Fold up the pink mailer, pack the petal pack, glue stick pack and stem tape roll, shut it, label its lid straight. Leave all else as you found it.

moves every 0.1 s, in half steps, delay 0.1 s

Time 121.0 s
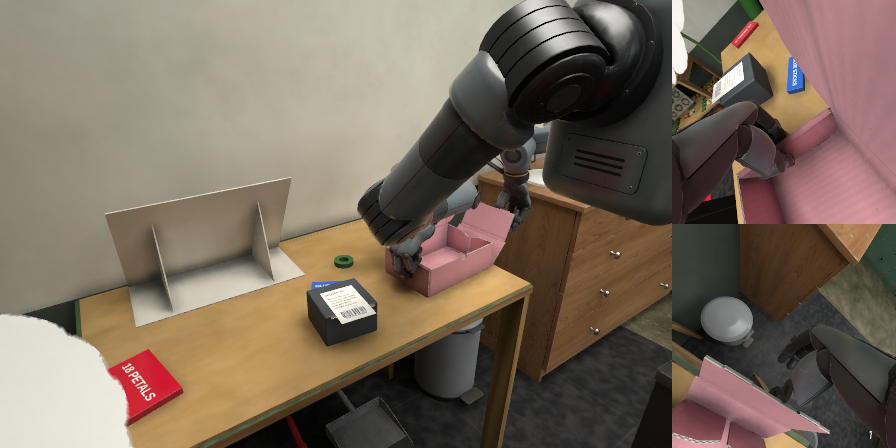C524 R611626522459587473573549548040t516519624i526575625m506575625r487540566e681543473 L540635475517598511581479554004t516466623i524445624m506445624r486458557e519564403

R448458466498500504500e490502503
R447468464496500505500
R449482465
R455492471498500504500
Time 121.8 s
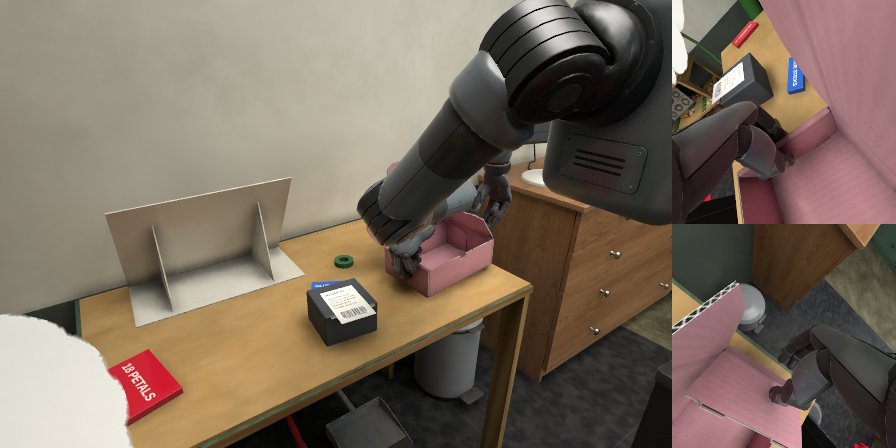C524 R590617508454583470570555546039t517520624i526575625m506575625r487540566e673546475 L540635475517598511581479554004t516466623i524445624m506445624r486458557e519564402

R483542487t500497500
R490544494
R496528498502500499500t499498500
R499510498t499499500
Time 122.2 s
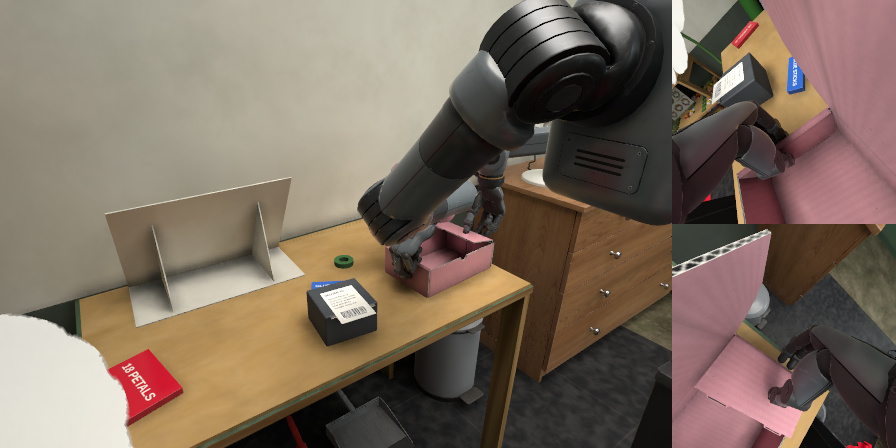C524 R587626506452582469569557545042t517517623i526575625m506575625r487540566e670549473 L540635475517598511582479554004t516466623i524445624m506445624r486458557e519564403

hold
hold
R495506496508500486500t499500500 L500504500t502487496i499507497m500506497
R492510493516500472500t499501500 Lt501500500i500501500m500501500
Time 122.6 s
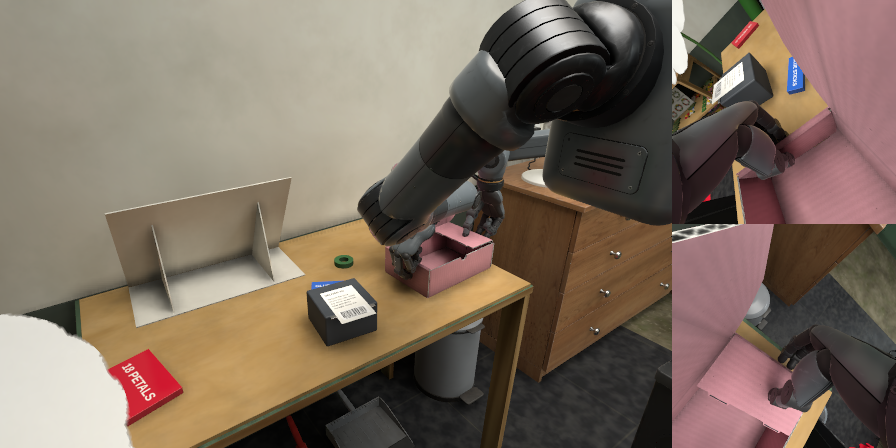C524 R587626506452582469569557545042t517517623i526575625m506575625r487540566e670549473 L540635475517598511582480554004t516466623i524445624m506445624r486458557e519564403

R489510493522498466500 L500496500502500496500t500501500i500499500m500499500
R490508494522498466500 L500486500503500494500t500501500i500498500m500498500
R491508496523500468500t500501500 L500470500508500486500t500501500i500498500m500498500
R493508495523500468500 L497456499515500478500t500502500i500498500m500498500
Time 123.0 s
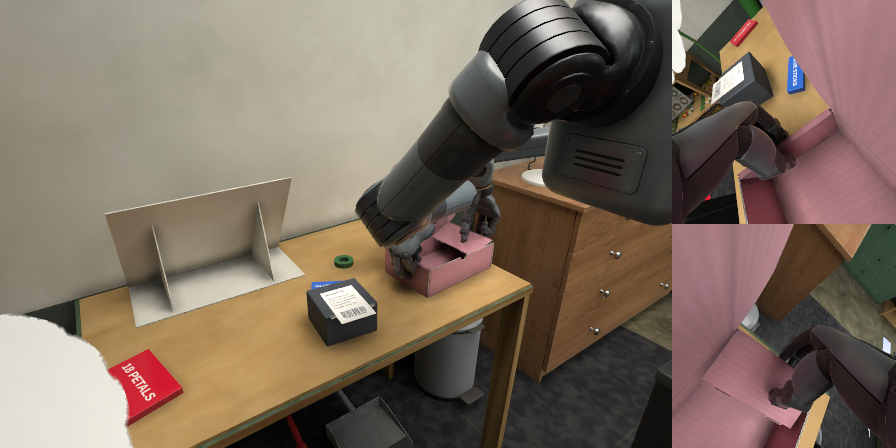C524 R585628505474595482579531552042t516517623i526575625m506576625r487540566e658549477 L540633475520597513581476554010t517468623i524442625m506442625r486458557e517564400

R493506495523500468500t501502501e432490510 L493450495521500472500t500507500i501490500m500490500r500501504
R494506497521500469500e432484510 L490454492521500472500t500509500i501486499m500486499r500502506
R497504499514500480500 L493472495512500481500t500506500i501489499m500489499r500502507
Rt501501500 Li500496500m500496500r500501505
